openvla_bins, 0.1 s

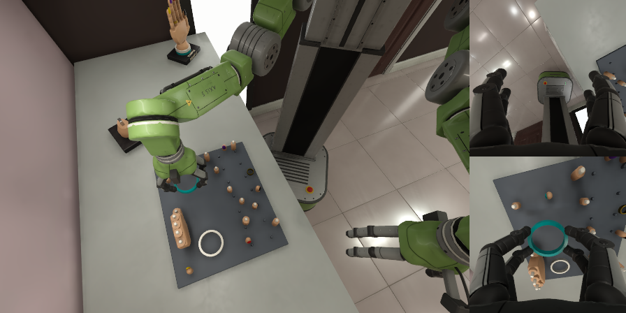R -132 64 578, 1 49 87, 98 -16 7, 51, tips 19 -33 146, 18 34 146, -18 33 146, -18 -33 146. L 312 191 428, 1 48 88, -97 -20 13, 126, tips 18 74 147, 18 -74 147, -18 -74 147, -18 74 147. Base. Camera 638, -1 -48 -87

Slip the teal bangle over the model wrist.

114 116 132 128 128 128 73 128 128 128 128 128 128 128 128 128 128 128 128 128 128 128 128 128 128 255 128 128 128 128 128 128 128 128 128 128 128 128 128 128 128
